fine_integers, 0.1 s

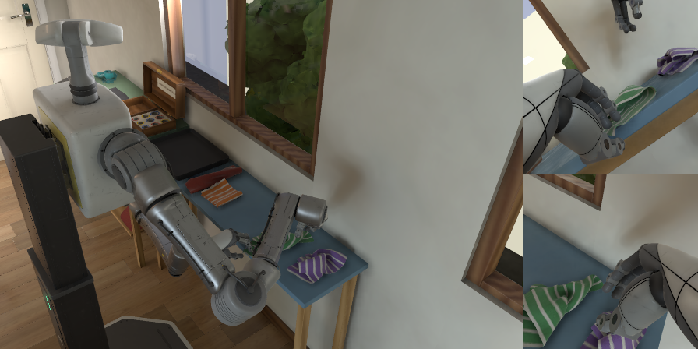R 546 -336 153, -9 33 -94, 96 26 0, 31, tips 15 27 134, 25 75 136, 7 74 135, -11 43 71. L 432 -180 7, 68 -9 -72, -72 10 -69, 22, tips 15 -29 134, 26 -68 135, 7 -66 135, -11 -44 71. Base. Camera -283 -1148 1137, 52 65 -56, 79 -61 3
54563,-33647,15301,-17304,-22631,-3034,3116,1469,2705,13422,2534,7481,13571,670,7400,13492,-1075,4345,7126,43183,-18004,659,-16635,19115,-7586,2204,1504,-2900,13382,2596,-6831,13522,692,-6618,13524,-1065,-4371,7104,0,0,0

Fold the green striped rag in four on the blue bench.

54570,-33639,15292,-17303,-22631,-3035,3062,1461,2662,13360,2532,7486,13569,668,7405,13488,-1077,4344,7136,43468,-18075,966,-16633,19112,-7594,1553,1604,-3200,13382,2596,-6431,13522,692,-6118,13524,-1063,-4371,7113,0,-8,-5
